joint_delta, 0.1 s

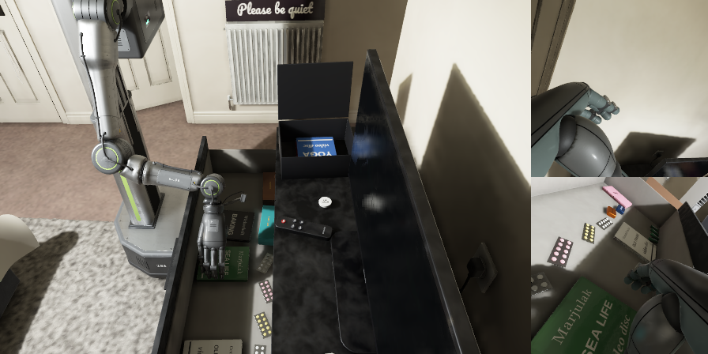R joints -3 31 82 -5 -78 92, 414 -630 770, 0 0 -100, 1 -100 0, 114, tips 18 -26 139, 25 138 140, 5 137 141, -15 139 136, -33 134 115. L joints 89 27 85 60 -94 77, 702 62 1726, 2 -89 -45, -100 -1 -3, 114, tips 18 13 147, 25 -124 148, 5 -125 149, -15 -125 145, -33 -123 122. Torso joints 914. Camera 622 -1408 1898, -5 71 -70, 100 4 -3

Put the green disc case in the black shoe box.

R504491473489520504500t500500500i500500500m500500499r500500500l499502498 L500500501500500500500
